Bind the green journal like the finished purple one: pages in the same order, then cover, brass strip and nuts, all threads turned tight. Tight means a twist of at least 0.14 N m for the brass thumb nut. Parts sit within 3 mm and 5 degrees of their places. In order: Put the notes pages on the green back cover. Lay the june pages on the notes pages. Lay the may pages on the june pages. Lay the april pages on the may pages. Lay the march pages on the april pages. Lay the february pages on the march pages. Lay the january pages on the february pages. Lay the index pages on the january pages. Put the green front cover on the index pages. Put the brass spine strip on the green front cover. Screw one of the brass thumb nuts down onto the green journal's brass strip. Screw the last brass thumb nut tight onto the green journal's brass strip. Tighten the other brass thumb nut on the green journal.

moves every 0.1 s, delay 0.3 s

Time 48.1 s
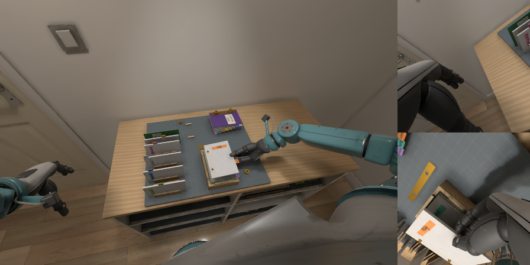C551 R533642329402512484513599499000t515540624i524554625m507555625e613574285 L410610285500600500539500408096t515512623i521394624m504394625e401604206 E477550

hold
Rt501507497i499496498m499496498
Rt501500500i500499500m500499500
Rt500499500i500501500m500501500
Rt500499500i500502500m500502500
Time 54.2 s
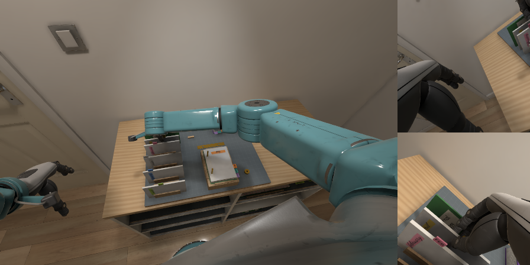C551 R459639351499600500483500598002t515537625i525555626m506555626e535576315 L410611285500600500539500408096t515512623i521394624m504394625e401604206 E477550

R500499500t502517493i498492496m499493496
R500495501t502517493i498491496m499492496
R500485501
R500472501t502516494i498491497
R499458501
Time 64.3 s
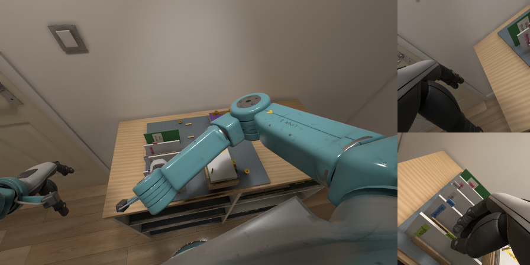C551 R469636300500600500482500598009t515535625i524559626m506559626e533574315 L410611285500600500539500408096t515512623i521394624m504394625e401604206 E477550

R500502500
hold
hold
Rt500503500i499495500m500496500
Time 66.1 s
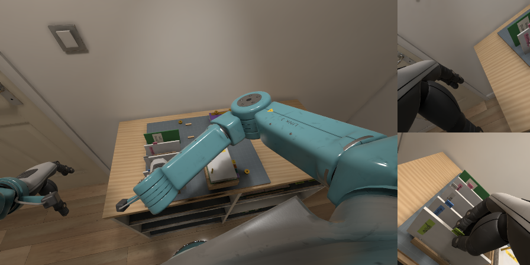C551 R469631300499600500482500598000t515539624i525553626m506554625e533572317 L410611285500600500539500408096t515512623i521394624m504394625e401604206 E477550

R516478526483517499500
R520493531481519499500
R524501531480520501500
R527504530480521503500
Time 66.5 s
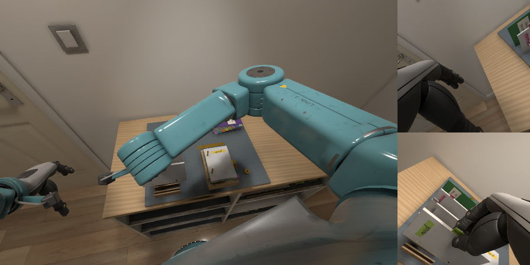C551 R472608305499599488494512599000t515539624i525553626m506554625e538556323 L410611285500600500539500408096t515512623i521394624m504394625e401604206 E477550

R530506529481521504500
R532508527481520505500
R534509524481520507500i497490496e549506493
R536511521482520509500e550505489
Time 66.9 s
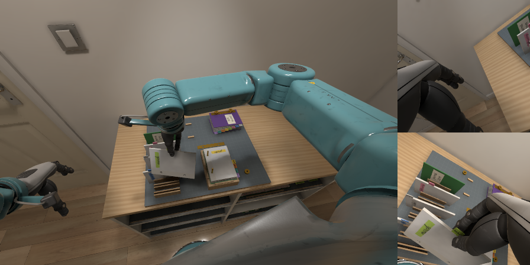C551 R481608315491593464519537591000t515539624i525553626m506554625e551559324 L410610285500600500539500408096t515512623i521394624m504394625e401604206 E477550

R538513518483521510500
R539515516484521511500
R539517512485520513500
R539518509486520514500
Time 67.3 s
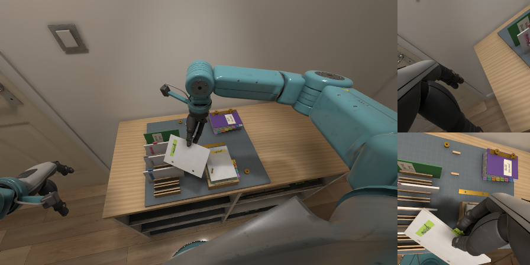C551 R494611325468577445538563567000t515539624i525553626m506554625e572562321 L410611285500600500539500408096t515512623i521394624m504394625e401604206 E477550

R539520505487521515500
R537522502487521516500
R535523499489520517500
R534523498491520517500
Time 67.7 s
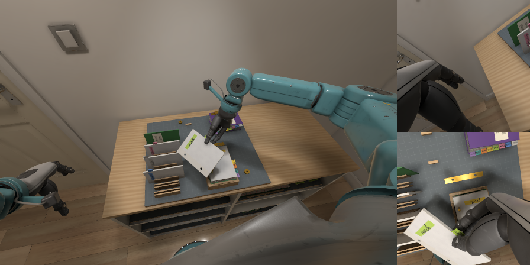C551 R512619331435552445539585534000t515539624i525553626m506554625e598565308 L410611285500600500539500408096t515512623i521394624m504394625e401604206 E477550

R531523495492520517500
R527522494493519517500
R520518495496515514500
R514514496498511510500
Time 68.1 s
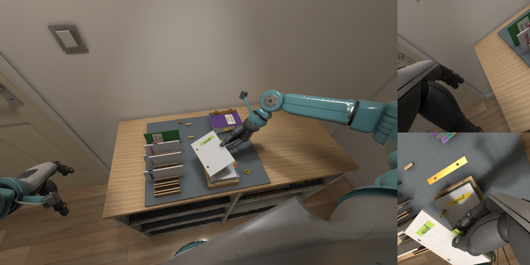C551 R526628331410525463523597510000t515539624i525553626m506554625e611563295 L410611285500600500539500408096t515512623i521394624m504394625e401604206 E477550

R507509498498506506500
R502505499499502502500
R499503500
R499502499
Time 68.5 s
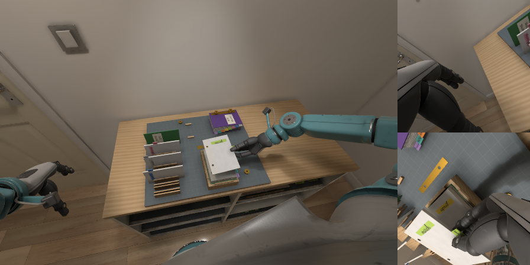C551 R533634329402506481505600501000t515539624i525553626m506554625e615564290 L410611285500600500539500408096t515512623i521394624m504394625e401604206 E477550

hold
hold
R500502499497501496500
R499504498494501492500
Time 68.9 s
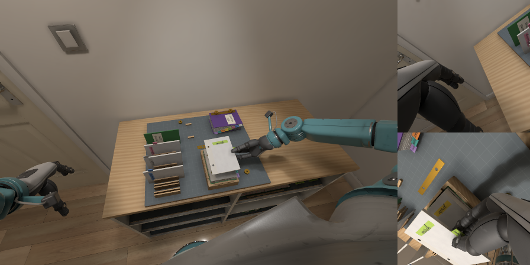C551 R533635330402505482505600501000t515539624i525553626m506554625e614565290 L410611285500600500539500408096t515512623i521394624m504394625e401604206 E477550

R499506498495501493500
R499507499
R500507500
R500507500
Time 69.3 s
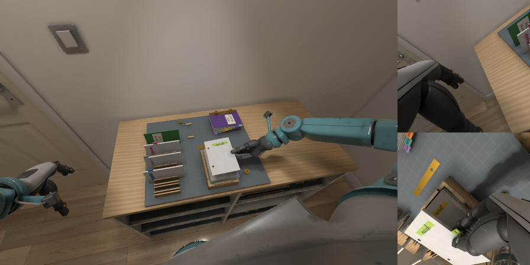C551 R533636329402510483510599497000t515539624i525553626m506554625e614564291 L410611285500600500539500408096t515512623i521394624m504394625e401604206 E477550

R499508500501500497500
R499508500502500493500
R500504500501500494500t504517494
hold
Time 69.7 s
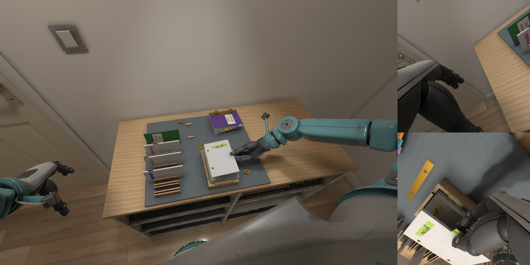C551 R533639329402512483513599494000t515539624i525553626m506554625e613566291 L410611285500600500539500408096t515512623i521394624m504394625e401604206 E477550

hold
Rt502513495i497492497m500494497
Rt501504499i499497499m500498499
Rt500499500i500501500m500501500
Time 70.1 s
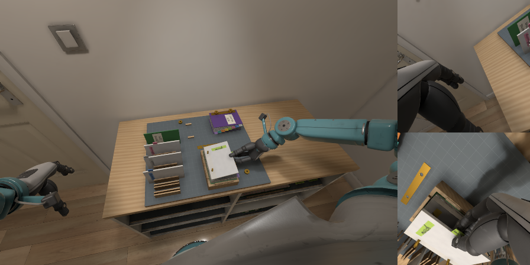C551 R533642329403519483520598496000t515539624i525553626m506554625e613566292 L410611285500600500539500408096t515512623i521394624m504394625e401604206 E477550

Rt500499500i500501500
Rt500499500i500502500m500502500
Rt500498500i500502500m500503500
Rt500497500i500504500m500504500
Ri500503500
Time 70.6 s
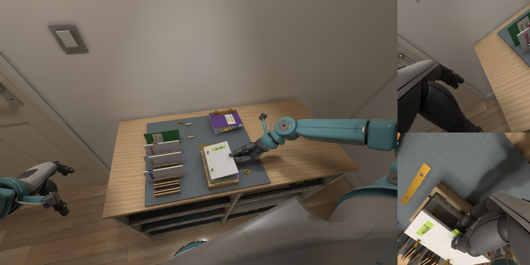C551 R533642329403519483520598496004t515536625i525554626m506556626e613566292 L410611285500600500539500408096t515512623i521394624m504394625e401604206 E477550

Rt500499500m499504500
Rm499504501
Rm500505501
Rm500505501
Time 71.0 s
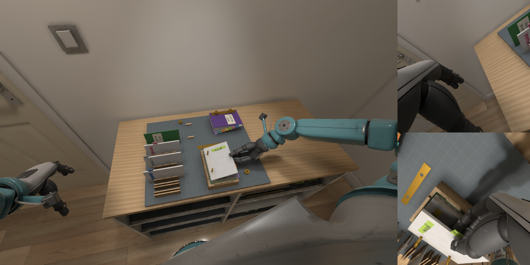C551 R533642329403519483520598496009t515534625i525558626m506557625e613566292 L410611285500600500539500408096t515512623i521394624m504394625e401604206 E477550

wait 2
R501501500m500505502
R503503500
R505504500m501505502
R507505501m501505502
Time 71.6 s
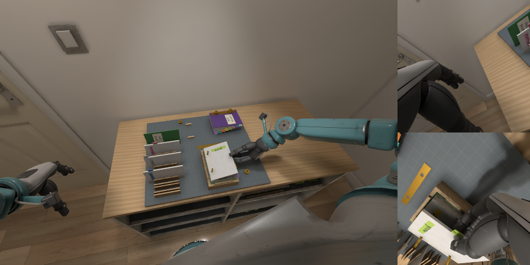C551 R533641329403519483520598496009t515534625i525558626m505558624e613565292 L410611285500600500539500408096t515512623i521394624m504394625e401604206 E477550

R509505501
R512503502m500506502
R513499502
R509487502502499501500m500498500
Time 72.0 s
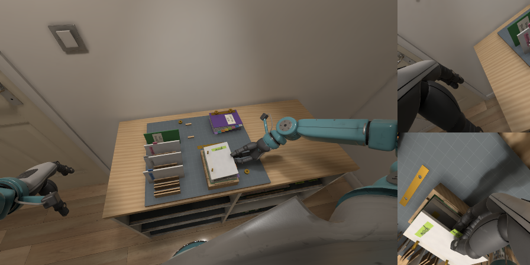C551 R535642329403519483520598496009t515534625i525558626m506558625e613566292 L410611285500600500539500408096t515512623i521394624m504394625e401604206 E477550

R501475501504497500500m500496499
R488466503506491495500t500501500i500501500m500495499
R475464506507485490500
R465470509507480486500i499500499e482503523
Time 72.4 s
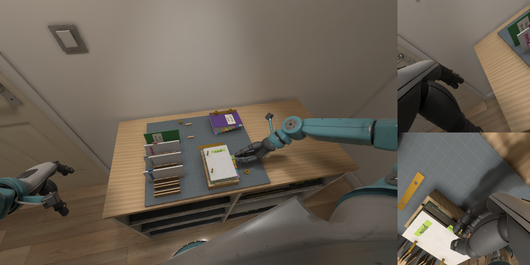C551 R540640330403519482520598498012t515534625i525558626m506562627e615561290 L410611285500600500539500408096t515512623i521394624m504394625e401604206 E477550

R459478510508478483500
R456483511510477482500
R456486510511477482500
R456488509512477483500
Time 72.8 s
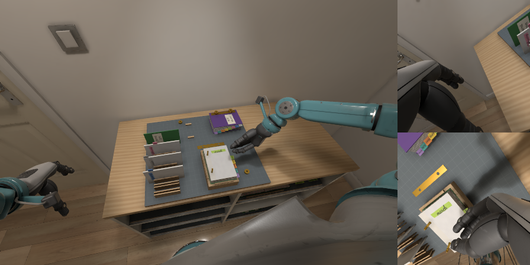C551 R531628331412533466531594511009t515535625i525559626m506559626e612560295 L410611285500600500539500408096t515512623i521394624m504394625e401604206 E477550

R455490508514477484500
R455493507515476486500
R456496506516476487500
R456498506518477489500
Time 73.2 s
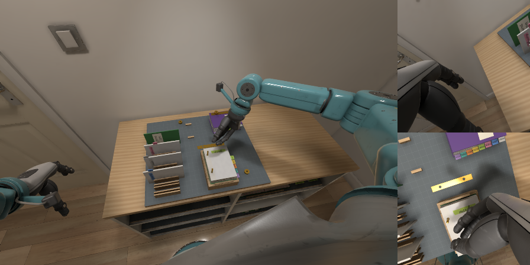C551 R511622336444563447546577543009t515535625i524558625m506558626e586566314 L410611285500600500539500408096t515512623i521394624m504394625e401604206 E477550

R456500505519477491500
R457503505519477492500e453494508
R457506505519477494500e456494504
R457508504520477496500
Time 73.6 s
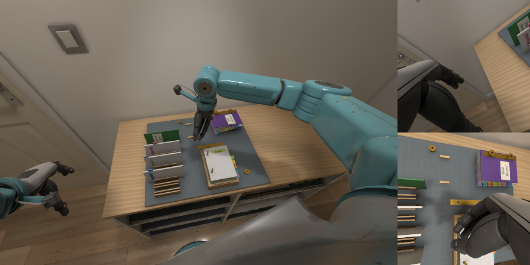C551 R495621338472582450540557572009t515535625i524558625m506558626e568566321 L410611285500600500539500408096t515512623i521394624m504394625e401604206 E477550

R459509503521477498500
R461512503520478500500
R465515503518480501500
R473517502513484501500
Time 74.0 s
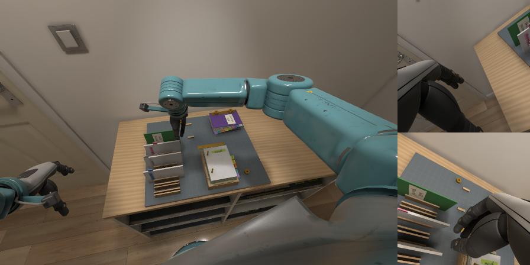C551 R475624342497596474511526596009t515535625i524558625m506558626e545564322 L410611285500600500539500408096t515512623i521394624m504394625e401604206 E477550

R483516501509489501500
R492513501
R498508500501499501500
R500504500500500501500
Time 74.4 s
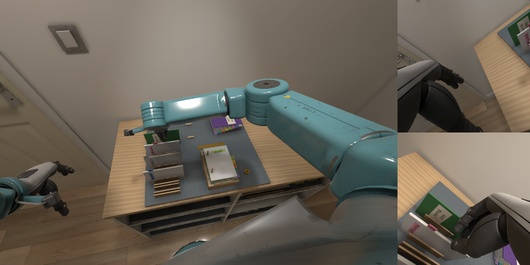C551 R462630344501600497484503599009t515535625i524558625m506558626e537567320 L410611285500600500539500408096t515512623i521394624m504394625e401604206 E477550

hold
hold
hold
R500508499e498501500
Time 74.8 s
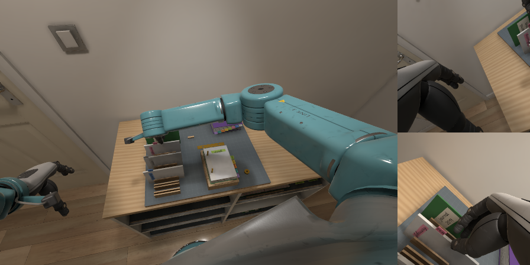C551 R461633344500600500482501598009t515535625i524558625m506558626e537568319 L410611285500600500539500408096t515512623i521394624m504394625e401604206 E477550

R499516499
R499516500
R500511500
R500506500
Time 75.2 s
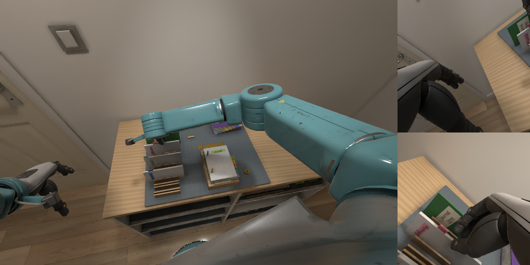C551 R461635344500600499482501598009t515535625i524558625m506558626e537568319 L410611285500600500539500408096t515512623i521394624m504394625e401604206 E477550

hold
hold
hold
Rt500506499i500496500m500494499
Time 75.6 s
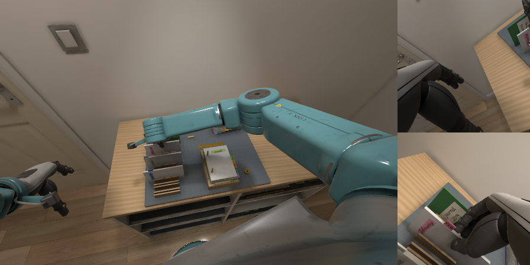C551 R460639344500600499482501598009t515535625i524558625m506558626e536571318 L410610285500600500539500408096t515512623i521394624m504394625e401604206 E477550

hold
Rt500506500i500495500
Rt500499500i500495500m501500500
Rt501504499i500499500m500498499
Rt501510496i499497498m500495498
Rt502517494i498495497m499493497
